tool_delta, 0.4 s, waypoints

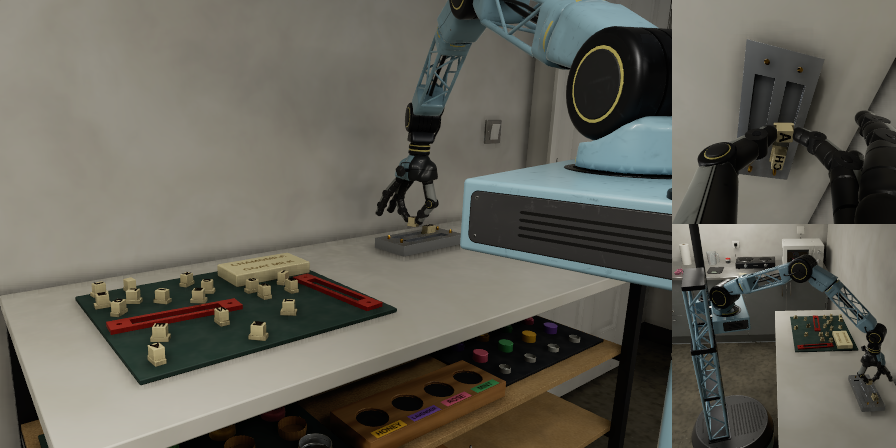R 228 304 1524, -4 100 3, -74 -5 67, 18, tips 0 -20 175, 30 100 173, 0 21 178, -30 103 173. Base. Camera 395, 0 21 98, 100 -2 0

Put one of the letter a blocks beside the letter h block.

R451503502500498518485t500504498i500500500m500494497r500500500 B500500500
